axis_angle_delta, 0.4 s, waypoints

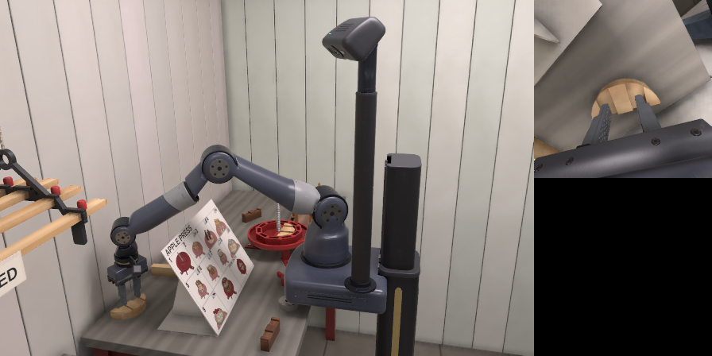R 625 258 58, 6 -3 -100, 39 92 0, 39. Base. Camera -123 1315 817, 26 -92 -31, -96 -26 -3

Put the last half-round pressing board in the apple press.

position: -0.2 -0.3 -2.3; rotation: 0.56 -0.12 -0.82 0.3
base: 0.0 0.0 0.0
